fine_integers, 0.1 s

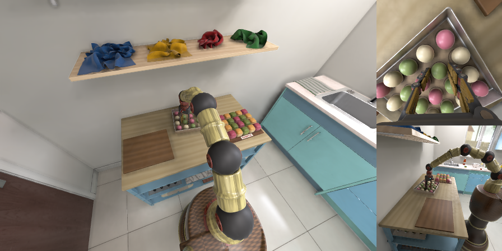R 777 -25 890, -1 0 -100, 66 75 0, 51. Base. Camera 55 169 1742, 61 -19 -77, -29 -96 0
77704,-2520,89000,-11041,-29340,36,5063,0,0,0

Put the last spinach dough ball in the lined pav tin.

77725,-2523,90502,-11041,-29337,37,5061,-2,1,-1
